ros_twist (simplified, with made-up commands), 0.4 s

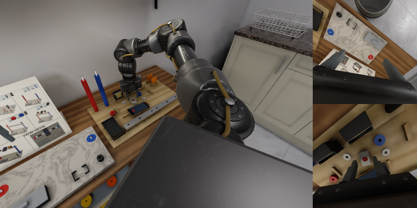R 500 -553 47, 0 0 -100, -65 -76 0, 44. L 527 -7 285, 0 0 -100, 0 100 0, 110. Base. Head -62 45. Camera 88 -72 614, 33 -62 -71, -88 -47 0

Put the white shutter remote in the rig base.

right_twist: {linear: {x: 0.000, y: 0.000, z: -0.037}, angular: {x: 0.00, y: 0.01, z: 0.00}}
right_gripper: {position: 0.044}
left_twist: {linear: {x: 0.000, y: 0.000, z: 0.000}, angular: {x: 0.00, y: 0.00, z: 0.00}}
left_gripper: {position: 0.110}
cmd_vel: {linear: {x: 0.000, y: 0.000}, angular: {z: 0.000}}
head: {pan: 0.00, tilt: 0.00}
